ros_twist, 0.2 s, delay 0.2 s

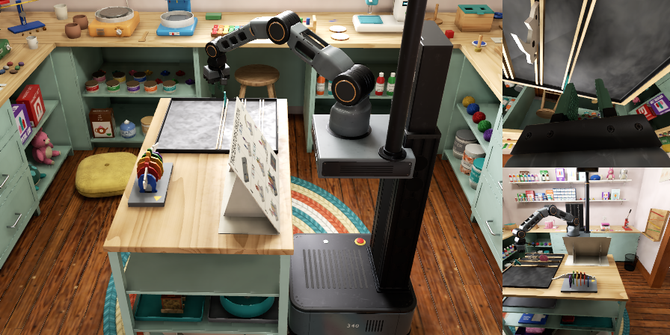R 554 -362 918, 7 -12 -99, 86 51 0, 30. Base. Camera 362 1639 1879, 2 -83 -56, -100 -2 -1

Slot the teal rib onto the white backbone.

twist: {linear: {x: -0.032, y: -0.074, z: -0.011}, angular: {x: -0.10, y: -0.03, z: -0.65}}
gripper: {position: 0.030}
cmd_vel: {linear: {x: 0.000, y: 0.000}, angular: {z: 0.00}}
